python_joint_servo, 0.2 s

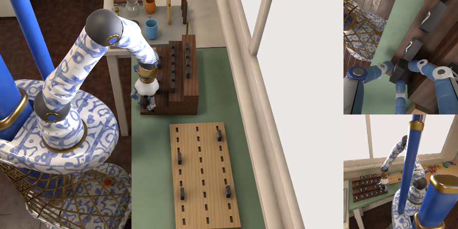R joints -29 31 29 128 -23 29 55, 253 285 49, -8 -1 -100, 94 33 -7, 31, tips 0 -23 147, 21 11 147, -21 12 147. Torso joints 519. Base. Camera 638 -535 1218, -19 55 -81, 94 33 1
arm.servo_j([-0.498, 0.544, 0.501, 2.227, -0.405, 0.515, 0.964])
arm.gripper.move(0.031)
arm.move_thumb(0.000, -0.023, 0.147)
arm.move_index(0.021, 0.011, 0.147)
arm.move_middle(-0.021, 0.012, 0.147)
torso.move(0.519)
base.move(0.000, 0.000, 0.000)

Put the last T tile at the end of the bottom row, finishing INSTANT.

arm.servo_j([-0.476, 0.514, 0.526, 2.227, -0.380, 0.545, 0.944])
arm.move_thumb(0.000, -0.024, 0.147)
arm.move_index(0.022, 0.013, 0.147)
arm.move_middle(-0.021, 0.013, 0.147)
